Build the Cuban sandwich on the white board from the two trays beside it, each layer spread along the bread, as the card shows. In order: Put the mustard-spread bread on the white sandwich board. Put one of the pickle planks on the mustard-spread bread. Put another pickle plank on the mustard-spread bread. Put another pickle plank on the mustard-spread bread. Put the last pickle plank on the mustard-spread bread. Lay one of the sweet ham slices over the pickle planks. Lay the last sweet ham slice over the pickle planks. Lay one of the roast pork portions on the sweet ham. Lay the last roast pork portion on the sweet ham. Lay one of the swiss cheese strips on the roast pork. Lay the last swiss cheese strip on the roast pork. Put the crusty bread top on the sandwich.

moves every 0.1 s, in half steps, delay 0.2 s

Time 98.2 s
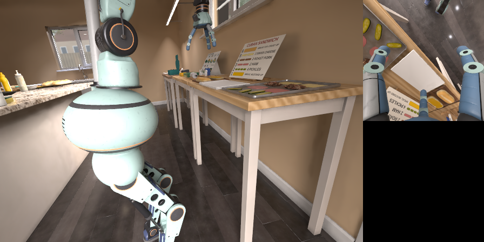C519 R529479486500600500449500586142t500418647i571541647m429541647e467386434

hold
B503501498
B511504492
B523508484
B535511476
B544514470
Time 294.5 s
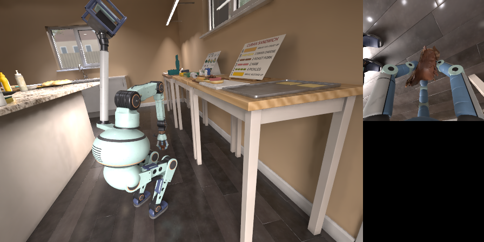C519 R436677606491599493578512561027t500480646i516511645m478514645e443527589

R506354499498504500500
R511356498498504500500
R515352495498506502500
R520354491500506502500
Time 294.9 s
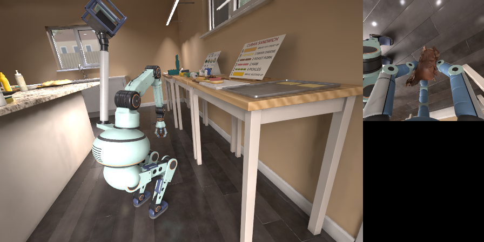C519 R437641606491599494581511558027t500480646i516511645m478514645e441499579

R527358486500506500500
R533360483498508498500
R538358480498508500500
R539360476498506500500
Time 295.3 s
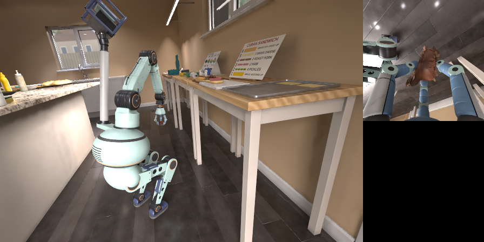C519 R442614603490599495583511554027t500480646i516511645m478514645e439475560

R541362477498506498500
R543360477500508498500
R543362477500508500500
R545362475498506500500
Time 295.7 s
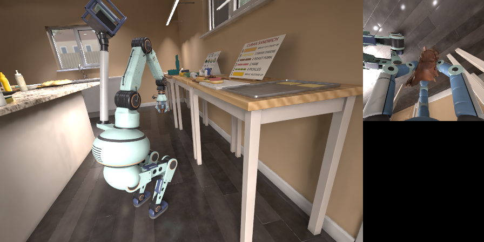C519 R450583597491600495586510550027t500480646i516511645m478513645e434461538

R549362474498506498500
R554366471500508498500
R560370468500508498500
R567374465498508498500
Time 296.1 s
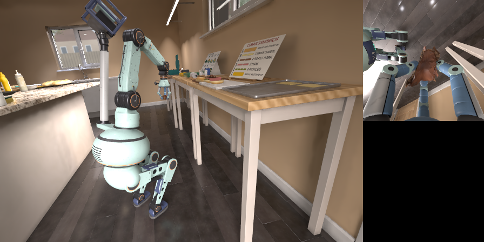C519 R460554591492600497589509545027t500480646i516511645m478513645e428454522

R574376462498508498500
R576380460498508498500
R583388458498508498500
R592396451501510496500
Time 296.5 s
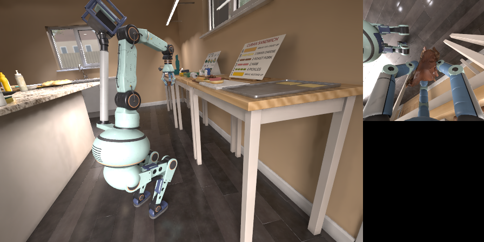C519 R476523581493600498592507539027t500480646i516511645m478513645e424453518

R605416443501510496500
R617434435499510496500
R623464432499508496500
R628484429499508496500
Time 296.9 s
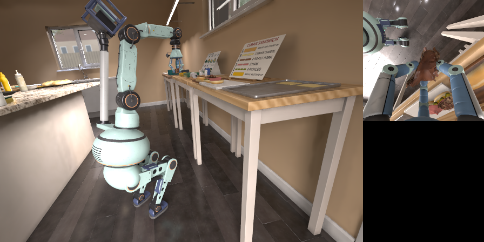C519 R497504569495600499595505532027t500480646i516511645m478513645e430455522

R631498425499508496500
R631506425499508496500
R630510427501508496500
R628510427501508496500
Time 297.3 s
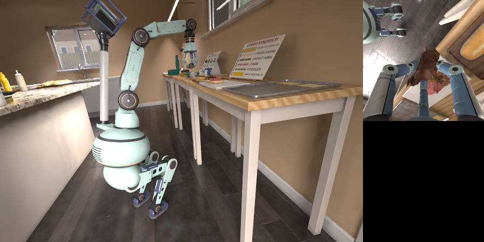C519 R521502556497600499596503527027t500480646i516511645m478513645e448461526

R613510434499506496500
R595508445499504496500
R574506458499504496500
R554506469500504498500
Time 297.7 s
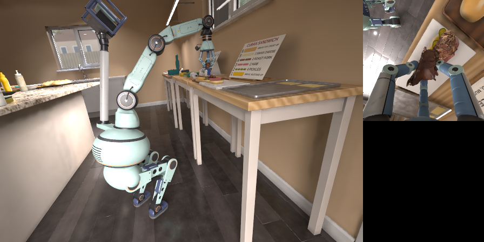C519 R549504540499600500598501522027t500480646i516511645m478513645e471475523

R527504484
hold
hold
hold
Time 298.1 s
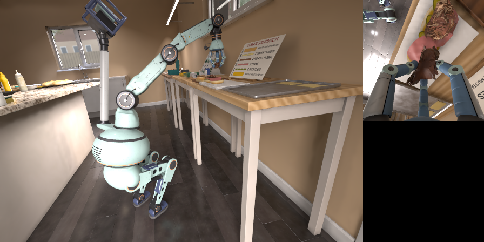C519 R556505536500600500598500520027t500480646i516511645m478513645e482485520

R502500500
R500508500
R498528498
R494540497500502500500
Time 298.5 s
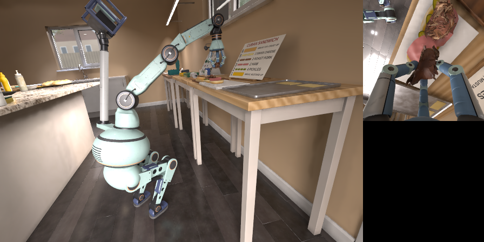C519 R556505536500600500598500520027t500480646i516511645m478513645e481484520

R495548495
R495546495
R496536497
R498526500
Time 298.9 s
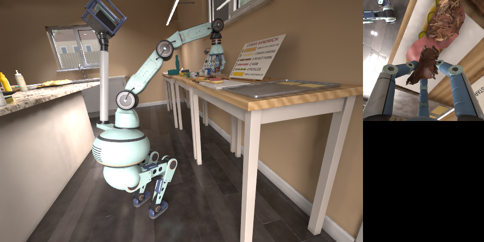C519 R555514535499600500598501519027t500480646i516511645m478513645e473476521

R500524500
R500514500
R500506500
hold
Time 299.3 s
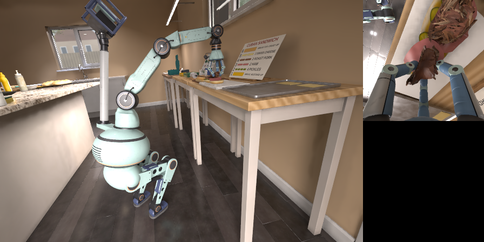C519 R555520535500600500598500519027t500480646i516511645m478513645e471475521

hold
hold
R498500500t500503499i498497499m503497499
R498504500t500490501i509504501m493503501
R498504500t500475501i523511502m482509502
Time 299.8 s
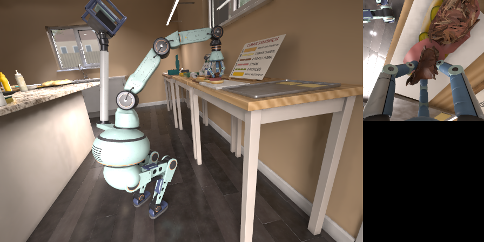C519 R554521535500600500598500519029t500479646i517511645m478514645e471474521

R498502500t500473500i525513501m480511501
R498502500t500480499m485509500
R498502500t500491499
Rt500498500
